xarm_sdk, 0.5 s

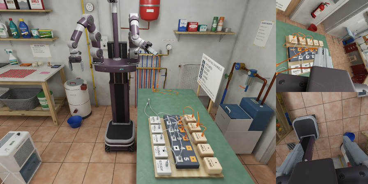R 285 -325 318, 0 0 -100, 0 -100 0, 94. L 451 367 515, 64 68 -35, 71 -36 61, 1. Base. Camera 1618 232 823, -88 0 -48, 0 100 1
right.set_servo_cartesian([285.3, -324.8, 317.9, 180.0, 0.0, 0.0])
right.set_gripper_position(850)
left.set_servo_cartesian([450.8, 367.2, 515.5, 119.5, -45.5, 114.9])
left.set_gripper_position(11)
base.move(0.0, 0.0, 0.0)

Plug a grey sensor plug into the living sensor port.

right.set_servo_cartesian([285.4, -324.8, 317.8, 179.9, 0.0, 0.0])
left.set_servo_cartesian([450.9, 367.2, 515.5, 119.5, -45.5, 114.9])
left.set_gripper_position(0)
base.move(0.1, 0.0, 0.0)
